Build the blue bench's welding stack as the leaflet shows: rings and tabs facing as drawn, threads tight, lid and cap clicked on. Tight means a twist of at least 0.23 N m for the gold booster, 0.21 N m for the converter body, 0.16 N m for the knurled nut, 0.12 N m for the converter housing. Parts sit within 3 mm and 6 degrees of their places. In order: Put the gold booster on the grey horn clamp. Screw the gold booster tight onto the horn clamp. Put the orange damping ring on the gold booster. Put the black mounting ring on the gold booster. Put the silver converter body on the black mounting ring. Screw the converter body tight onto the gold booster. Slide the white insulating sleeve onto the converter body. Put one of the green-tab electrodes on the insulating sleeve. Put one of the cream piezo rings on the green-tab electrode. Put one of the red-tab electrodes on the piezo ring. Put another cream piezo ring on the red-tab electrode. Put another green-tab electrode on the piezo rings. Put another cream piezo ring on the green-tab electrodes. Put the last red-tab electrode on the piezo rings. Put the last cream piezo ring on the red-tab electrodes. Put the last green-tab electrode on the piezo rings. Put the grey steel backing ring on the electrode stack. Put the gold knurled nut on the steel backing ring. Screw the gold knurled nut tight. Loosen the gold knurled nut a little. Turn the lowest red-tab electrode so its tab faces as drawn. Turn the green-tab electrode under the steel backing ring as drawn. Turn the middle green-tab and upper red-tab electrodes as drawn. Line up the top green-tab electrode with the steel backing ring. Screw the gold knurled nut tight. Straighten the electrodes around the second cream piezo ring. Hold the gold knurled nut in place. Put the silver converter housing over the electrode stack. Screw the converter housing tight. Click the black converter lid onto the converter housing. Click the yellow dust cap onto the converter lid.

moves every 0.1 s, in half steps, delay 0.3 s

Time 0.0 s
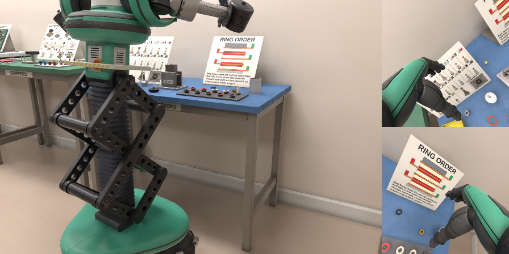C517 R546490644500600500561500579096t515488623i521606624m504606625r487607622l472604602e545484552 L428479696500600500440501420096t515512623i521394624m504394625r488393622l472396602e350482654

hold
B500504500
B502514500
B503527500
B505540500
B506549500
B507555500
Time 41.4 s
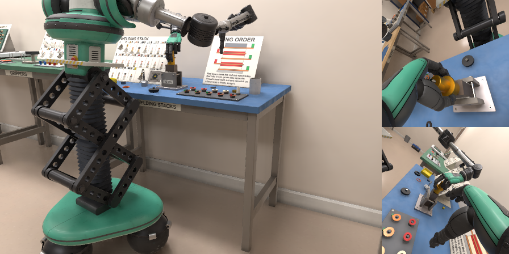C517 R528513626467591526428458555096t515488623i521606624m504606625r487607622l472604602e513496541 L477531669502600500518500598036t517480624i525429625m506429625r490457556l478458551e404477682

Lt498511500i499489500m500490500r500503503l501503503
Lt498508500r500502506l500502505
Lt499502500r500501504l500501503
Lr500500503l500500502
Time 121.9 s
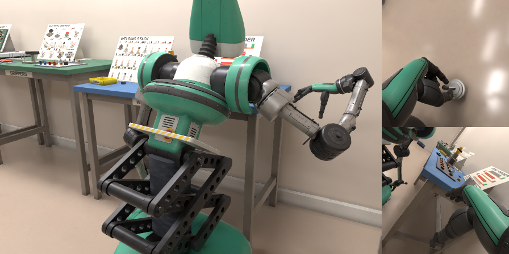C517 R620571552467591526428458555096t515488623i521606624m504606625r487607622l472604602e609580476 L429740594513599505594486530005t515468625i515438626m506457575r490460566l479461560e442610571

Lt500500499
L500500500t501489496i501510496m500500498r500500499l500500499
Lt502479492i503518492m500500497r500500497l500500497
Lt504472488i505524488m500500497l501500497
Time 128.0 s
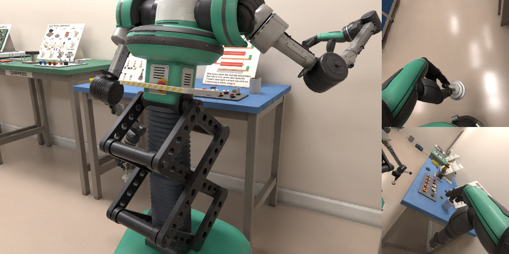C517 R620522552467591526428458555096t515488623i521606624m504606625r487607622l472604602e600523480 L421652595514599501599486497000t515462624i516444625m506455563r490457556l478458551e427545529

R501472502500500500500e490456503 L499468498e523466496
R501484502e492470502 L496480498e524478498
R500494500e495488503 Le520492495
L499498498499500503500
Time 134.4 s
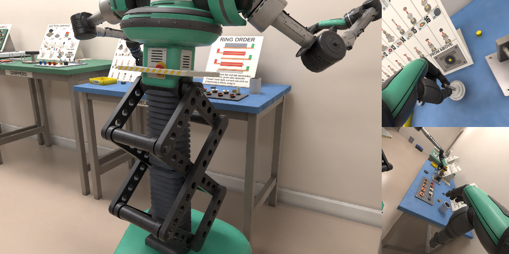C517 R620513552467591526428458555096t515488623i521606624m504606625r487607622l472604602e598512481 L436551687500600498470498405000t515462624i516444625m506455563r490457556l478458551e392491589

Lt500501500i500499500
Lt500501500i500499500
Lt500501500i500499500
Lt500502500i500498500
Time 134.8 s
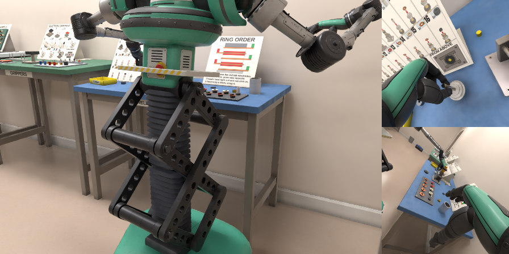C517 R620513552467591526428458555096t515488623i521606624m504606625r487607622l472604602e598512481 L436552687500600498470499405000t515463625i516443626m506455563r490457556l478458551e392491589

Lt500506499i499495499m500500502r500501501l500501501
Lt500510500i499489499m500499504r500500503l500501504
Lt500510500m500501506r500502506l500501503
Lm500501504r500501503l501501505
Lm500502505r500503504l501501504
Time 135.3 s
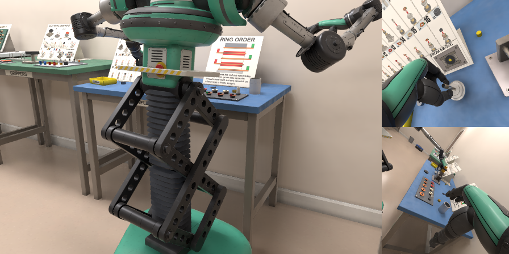C517 R620513552467591526428458555096t515488623i521606624m504606625r487607622l472604602e598512481 L436551687500600498470499405009t515470624i515437625m506455565r490458558l478459553e392491589

Lm500501504r500502503l501501504
L499498498t501502500i500498500r500501503l500500502
L499486498t501508500i500492500m500500502r500500502
L500472500t500513500i500487500l500500501
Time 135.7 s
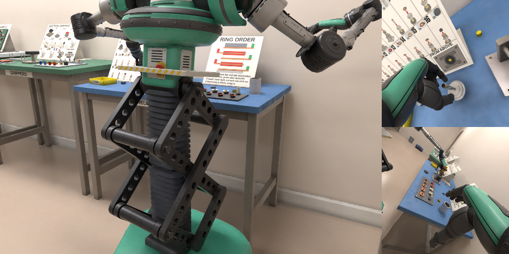C517 R620513552467591526428458555096t515488623i521606624m504606625r487607622l472604602e598512481 L436551687500600498470499405018t514476624i515430625m507457571r490460563l478461558e392491589

L500456500t500516500i500484500m500500501r500499501
L500446500t500513500i500488500r500499501
L500450500
L500462500t500503500
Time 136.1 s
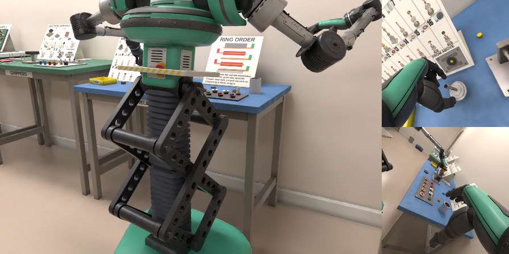C517 R620513552467591526428458555096t515488623i521606624m504606625r487607622l472604602e598512481 L436546687501600498470499404037t515489625i515417625m507457574r490460565l478461560e391491588

L500480500
hold
hold
hold
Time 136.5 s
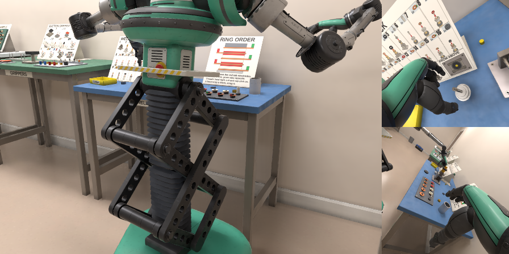C517 R620513552467591526428458555096t515488623i521606624m504606625r487607622l472604602e598512481 L436539687500600498470499405047t515496624i515410625m507457574r490460566l478461560e391491588

hold
L502498499 B500501500
L502498496 B500502500
L504500495 B500504500
L506502494 B500505500
L509500492 B500506500
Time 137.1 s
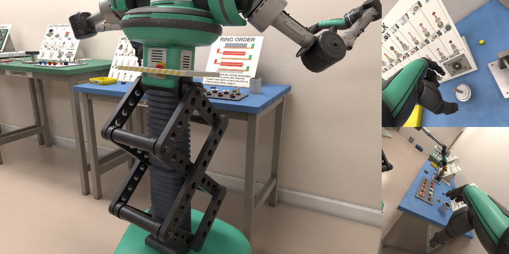C517 R620513552467591526428458555096t515488623i521606624m504606625r487607622l472604602e598512481 L436538687500600498470499405047t515496625i515410625m507457574r490460566l478461560e391491588

L511500491 B500507500
L513498490 B501508500
L514500488 B501509500
L515500487 B500511500
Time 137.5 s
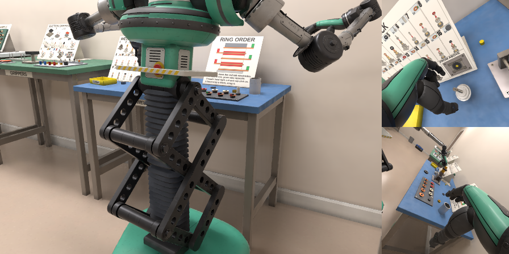C517 R618513554467591526428458555096t515488623i521606624m504606625r487607622l472604602e596512482 L436538687500600498470499404047t515496625i515410625m507457574r490460566l478461560e389491589

L519500485 B500512500
L516500484 B500512500
L520500482 B500513500
L522500483 B500514500
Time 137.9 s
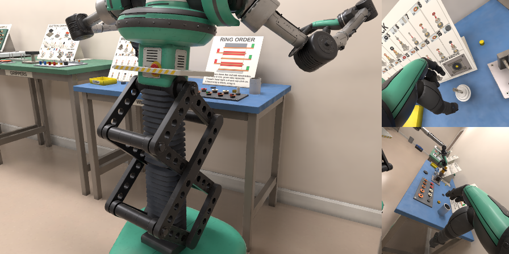C517 R614513557467591526428458555096t515488623i521606624m504606625r487607622l472604602e592512485 L436538687500600499470499405047t515496625i515410625m507457574r490460566l478461560e385492591

L524500482 B501515500
L524502482e497494499 B501516500
L525500479 B501517500
L525498479 B500517500
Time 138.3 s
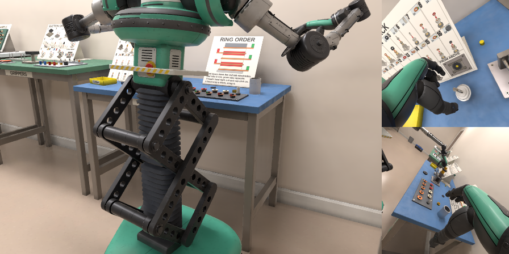C517 R610513560467591526428458555096t515488623i521606624m504606625r487607622l472604602e588512489 L436538686500600498470499405047t515496625i515410625m507457574r490460566l478461560e381493594

L525498479 B500517500
L527498478 B500517500
L528498477 B501517500
L528500477 B501518500
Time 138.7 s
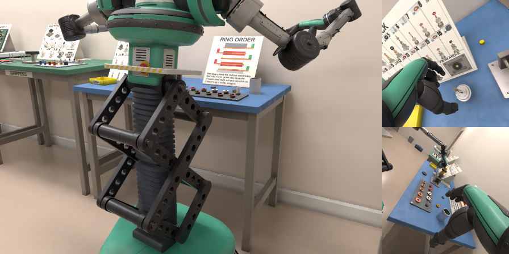C517 R604513565467591526428458555096t515488623i521606624m504606625r487607622l472604602e583512493 L436538687500600498470499405047t515496625i515410625m507457574r490460566l478461560e375493598

L527500478 B501518500
L527500478 B500518500
L527498478 B500518500
L528498477 B500518500
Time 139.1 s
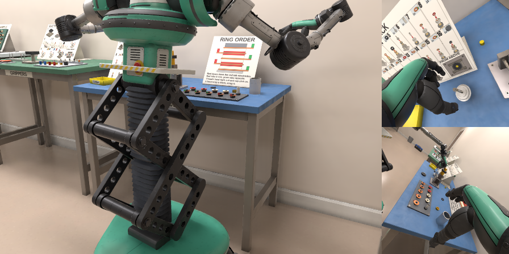C517 R599513569467591526428458555096t515488623i521606624m504606625r487607622l472604602e577512498 L436538687500600498470499405047t515496625i515410625m507457574r490460566l478461560e369493602

L527500478 B501518500
L527500478 B501517500
L526498481 B500517500
L526500481e501484511 B500516500
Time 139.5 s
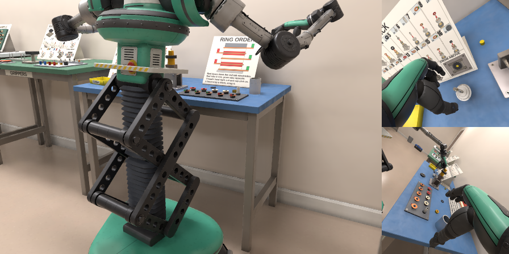C517 R594513573467591526428458555096t515488623i521606624m504606625r487607622l472604602e573512501 L436538687500600498470499405047t515496625i515410625m507457574r490460566l478461560e365493606

L525498479 B500516500
L521500481 B501515500
L522500483 B500514500
L521500484 B501513500
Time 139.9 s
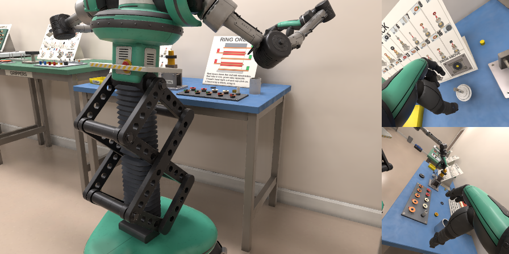C517 R588513578467591526428458555096t515488623i521606624m504606625r487607622l472604602e566511507 L436538687500600498470499404047t515496625i515410625m507457574r490460566l478461560e359490614

L520500482 B500513500
L516498484 B500512500
L515498487 B500511500
L514498488 B501509500
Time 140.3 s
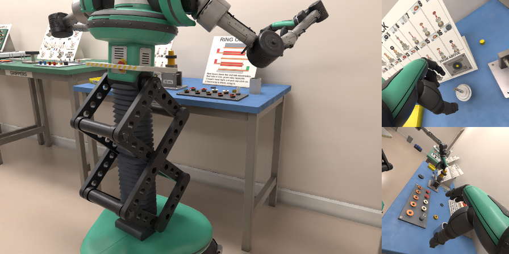C517 R584513581467591526428458555096t515488623i521606624m504606625r487607622l472604602e562512509 L436539687500600498470499405047t515496625i515410625m507457574r490460566l478461560e356489618

L515500489 B500508500
L513500490 B500507500
L509498492 B500507500
L506498494 B500505500
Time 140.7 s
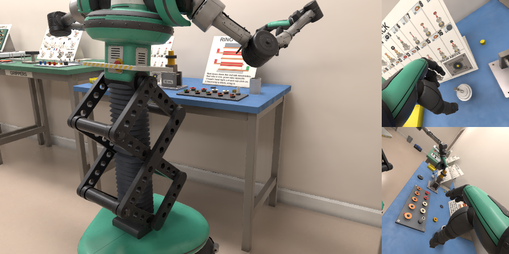C517 R581513584467591526428458555096t515488623i521606624m504606625r487607622l472604602e559512512 L436539687501600498470499405047t515496625i515410625m507457574r490460566l478461560e353488622

L504500495 B500504500
L504498495
hold
hold
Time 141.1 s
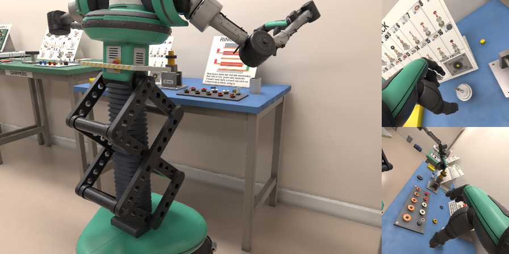C517 R579513586467591526428458555096t515488623i521606624m504606625r487607622l472604602e557512514 L436539687501600498470498405047t515496625i515410625m507457574r490460566l478461560e352487625

hold
L500500500
hold
hold
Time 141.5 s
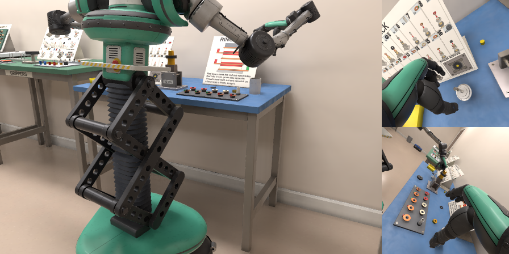C517 R579513586467591526428458555096t515488623i521606624m504606625r487607622l472604602e556512514 L436538687500600498470499405047t515496625i515410625m507457574r490460566l478461560e351487626

hold
B500503500
B500512500
B501523500
B501533500
B501542500
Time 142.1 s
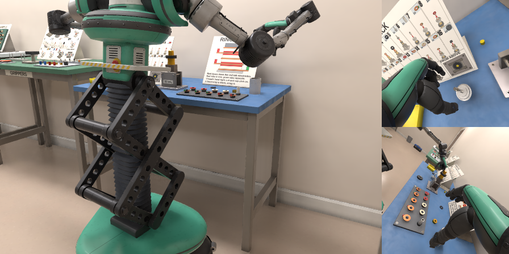C517 R578513586467591526428458555096t515488623i521606624m504606625r487607622l472604602e556512514 L436538687500600498470499405047t515496625i515410625m507457574r490460566l478461560e351486626

B501550499
B501555499
B501559500
B501560500
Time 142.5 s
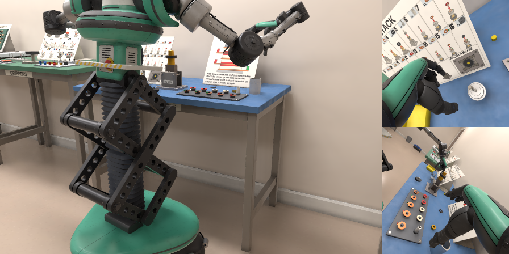C517 R569513594467591526428458555096t515488623i521606624m504606625r487607622l472604602e546512522 L426538695500600498470499405047t515496625i515410625m507457574r490460566l478461560e341486634

B502560499
B501556499
B501551500
B501544500
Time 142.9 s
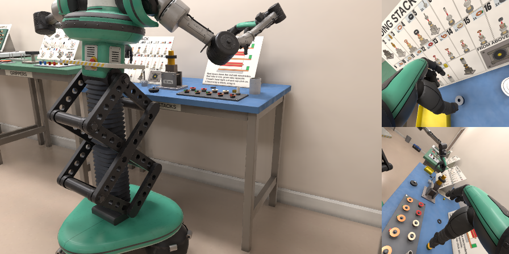C517 R548513610467591526428458555096t515488623i521606624m504606625r487607622l472604602e523512541 L405539712501600498470499405047t515496625i515410625m507457574r490460566l478461560e318486653

B501536500
B500525500
B500514500
hold
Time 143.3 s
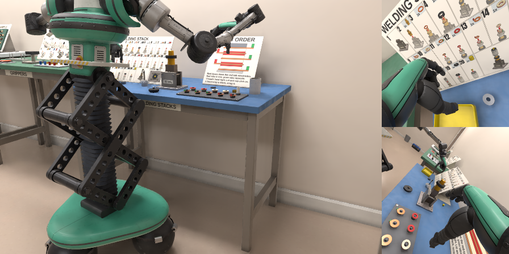C517 R532513623467591526428458556096t515488623i521606624m504606625r487607622l472604602e509512552 L390539725501600498470498405047t515496625i515410625m507457574r490460566l478461560e304487664

hold
hold
hold
hold
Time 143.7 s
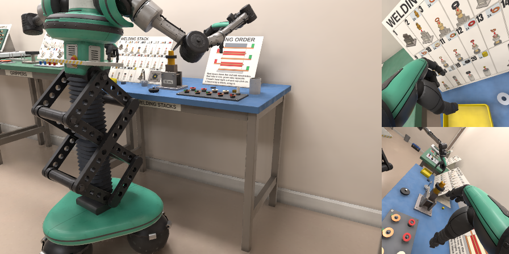C517 R528513626467591526428458556096t515488623i521606624m504606625r487607622l472604602e506512554 L386539728501600498470498405047t515496625i515410625m507457574r490460566l478461560e301487667

hold
hold
hold
hold
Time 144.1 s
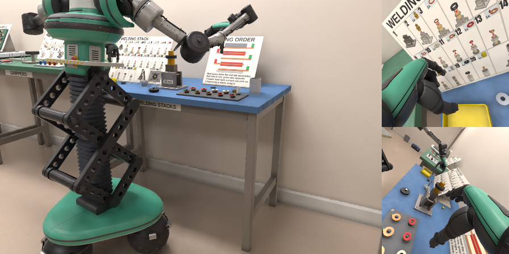C517 R528513626467591526428458555096t515488623i521606624m504606625r487607622l472604602e506512554 L386539728501600498470498405047t515496625i515410625m507457574r490460566l478461560e301486667

Ri501500500r500492501l500499501
Ri502500500m501500500r500462496l502480507
Ri502500500m502500500r502438471l505448498
Rr502449450l507439471
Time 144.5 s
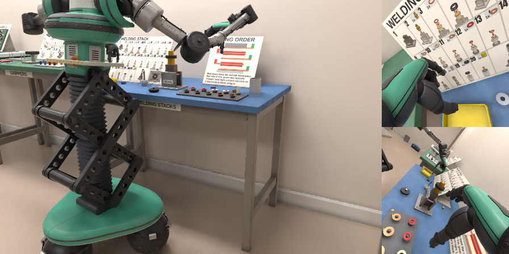C517 R528513626467591526428458555096t515488623i521606624m504606625r487607622l472604602e506512554 L386538727500600498470499405047t515496625i515410625m507457574r490460566l478461560e301486667

Rr503476452l505461452
Rl502488465
Rr500500492l500501484
Rr500500498l500501496
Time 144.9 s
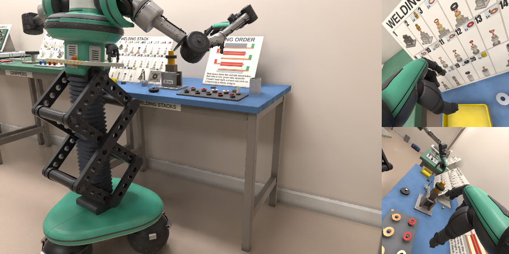C517 R528513626467591526428458555096t515488623i523606624m506606625r490541582l478542587e506512554 L386538727500600498470499405047t515496625i515410625m507457574r490460566l478461560e301486667

R491498501t500505501i500491501m500494500l500501497 L500490500502504499500
R473498506499502498500t500511501i500486501m500489500e499500478 L502476499503510498500
R444500516498504497500t500511501i501487500m500488500e498496453 L511450491507524496500
R412502528494506494500t500506500i501496500m500490500e493500448 L524422482513544495500
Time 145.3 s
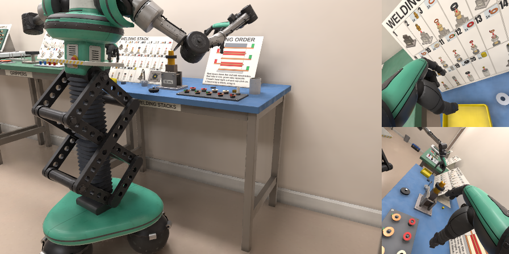C517 R528513626467591526428458555096t515488623i523606624m506606625r490540567l478539561e506512554 L386538727500600498470499405047t515496625i515410625m507457574r490460566l478461560e301486667

R389504539493508492500t500505500i500498500m500495500e483514463 L537410472517564490500
R377508548492510491500t500504500i500497500m500499500 L547414469520574486500
R373512557492512491500t500513501i499492500m500495500r500501498l501500498 L554424466520578482500
R376516562490514490500t500503500i500499500m500498500r500501500l501500500 L558432464515580478500
